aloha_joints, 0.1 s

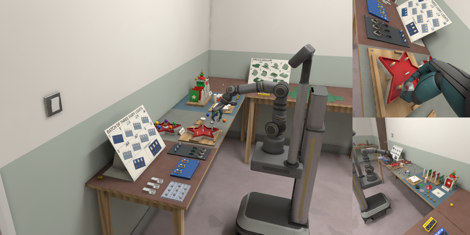R joints 25 -10 19 115 36 51 -59, 437 54 897, 0 0 -100, 81 59 0, 13, tips 13 22 104, 13 57 105, 5 37 55. Torso joints 350. Base. Camera 26 1868 1640, 34 -87 -37, -93 -36 -1
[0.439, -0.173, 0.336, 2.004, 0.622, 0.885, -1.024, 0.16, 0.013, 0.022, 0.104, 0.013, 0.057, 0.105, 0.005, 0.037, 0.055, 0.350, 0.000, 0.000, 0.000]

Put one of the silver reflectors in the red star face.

[0.436, -0.153, 0.345, 1.999, 0.617, 0.865, -1.020, 0.00, 0.013, 0.026, 0.103, 0.013, 0.053, 0.104, 0.005, 0.037, 0.055, 0.350, 0.000, 0.000, 0.000]
